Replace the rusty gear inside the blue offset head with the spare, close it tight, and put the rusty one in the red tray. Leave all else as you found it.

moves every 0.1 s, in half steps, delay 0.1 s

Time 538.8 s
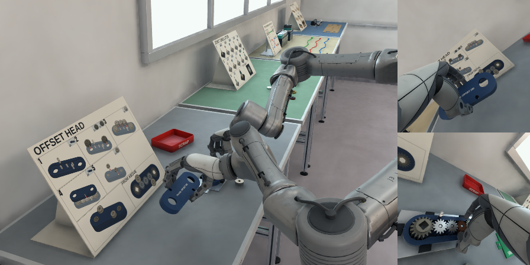C523 R519657551499600503440497580023t515523622i517577623m507547581r489544571e588583598 L490637477453587516580550468052t513485634i525417635m506417636r489416631e553598374

R504504500 Lt503455486
Lt503455486
Lt503455486
Rt500500501i500499500 Lt503455486
R503500502t501504500i501496500 Lt503455486
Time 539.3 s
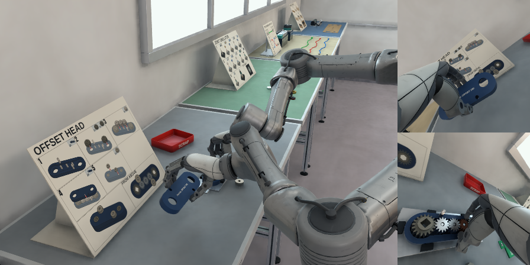C523 R519658551498600502439497580022t515524622i517577623m507547581r489544571e588584598 L491637477453587516580550468052t513485634i525417635m506417636r489416631e553598374

R503498502i501495500 Lt503455486
Rt501505500i501495500 Lt503455486m500513496
Rt500504500i500495500 Lt503455486
Rt500501500i500499500 Lt503455486
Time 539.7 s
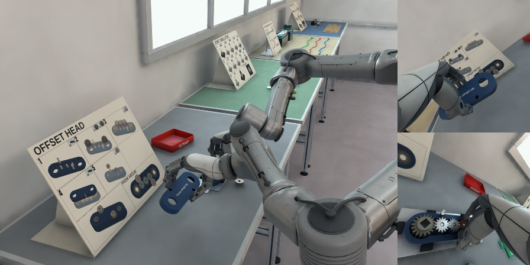C523 R519658551498600503440497580016t516528622i518573624m507547581r489544571e588584598 L490637477453587516580550468052t513485634i525417635m506417636r489416631e553598374

Rt500507498i501492497m500500498r500500498 Lt503455486
Rt501515496i502485494m500500496r500500497 Lt503455486
Rt501519494i503482491r500500497 Lt503455486
Rt501517495i503483493m500500497r500500497 Lt503455486
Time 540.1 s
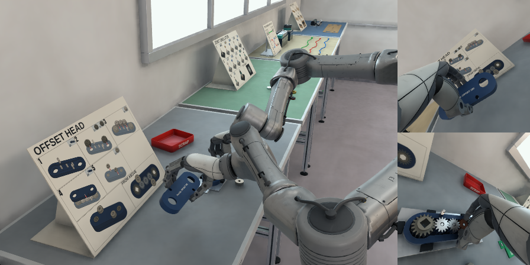C523 R519658551499600503440497580012t516530621i518570623m507547577r489544569e588584598 L490637477453587516580550468052t513485634i525417635m507417635r489416631e553598374

Rt501519494i503482492m500500497r500500497 Lt503455486
Rt501519495i503482493m500500497r500500497 Lt503455486
Rt501519494m500500497r500501497 Lt503455486
Rt501519494m500500497r500501497 Lt503455486
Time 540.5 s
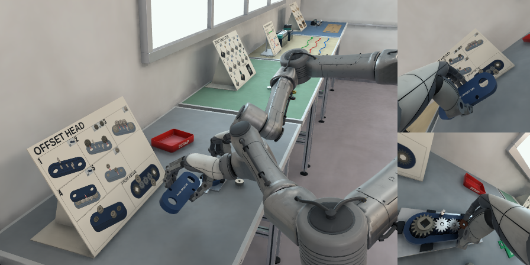C523 R519658551499600503440497580012t516530622i518570623m507547574r489544565e588584598 L491637477453587516580550468052t513485634i525417635m507417635r489416631e553598374

Rt501519494m500500497r500501497 Lt503455486
Rt501519494m500500497r500501497 Lt503455486
Rt501519494m500500497 Lt503455486
Rt501519494m500501497r500501498 Lt503455486
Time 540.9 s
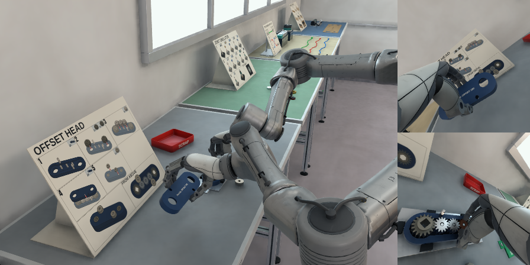C523 R519658551499600503440497580012t516530622i518570623m507547570r489546561e588584598 L491637477453587516580550468052t513485634i525417635m507417635r489416631e553598374

R502490501t501519494r500501499 Lt503455486
R502480501t501519494m500501499 Lt503455486
R503472502t501519494e497478501 Lt503455486
R504468500t501519493 Lt503455486
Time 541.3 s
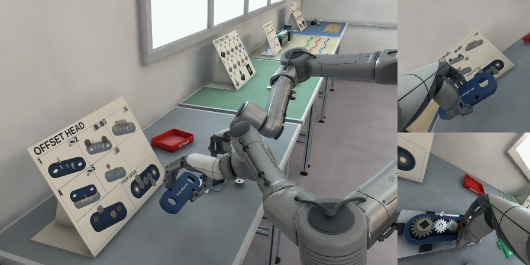C523 R519656551499600502440497580013t516530622i518570623m507548568r489546560e588583598 L490637477453587516580550468052t513485634i525417635m507417635r489416631e553598374

R503474499t501519493 Lt503455486
Rt501519493 Lt503455486i497524494
Rt501519494 Lt503455486
Rt501519494 Lt503455486
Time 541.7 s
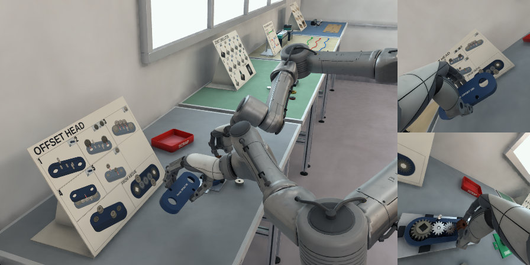C523 R519652551498600503440497580013t516530622i518570623m507548568r489546560e588579599 L491637477453587516580550468052t513485634i524417635m506417635r489416631e553598374

R503496502t501519494 Lt503455486
R502478504501496503500t501519493 Lt503455486i499524494
R499454506505488508500t501519493 Lt503455486
R483454527510480511500t501519493 Lt503455486
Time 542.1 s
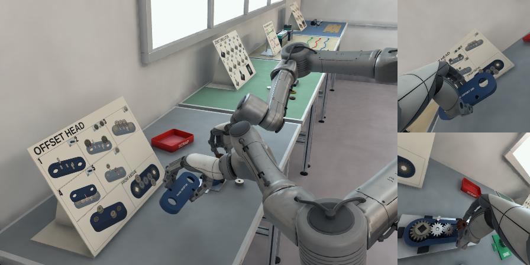C523 R519647551496600504436494577013t516530622i518570623m507548568r489546560e589577600 L490637477453587516580550468052t513485634i525417635m506417635r489417631e553598374

R459472557511474513500t501519493 Lt503455486
R442486577512472514500t501519493e527490533 Lt503455486
R438496586514472516500t501519493e528494531 Lt503455486e498504503
R435498587513470517500t501519494e526504530 Lt503455486
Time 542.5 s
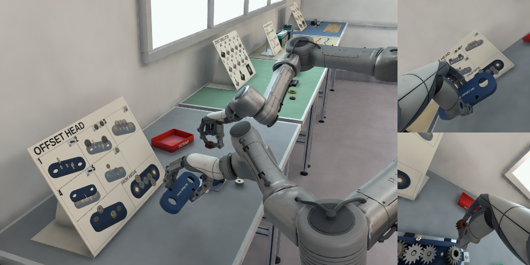C523 R508644564486598511425483564013t516530622i518570623m507548568r489546560e593574605 L491637477453587516580550468052t513485634i525417635m506417635r489417631e553598374

R436496585511470516500t501519494e526510527 Lt503455486
R438500586511470516500t501519493e523518523 Lt503455486
R436500590512470519500t501519493e521520520 Lt503455486
R437502588512470519500t501519493e515526514 Lt503455486
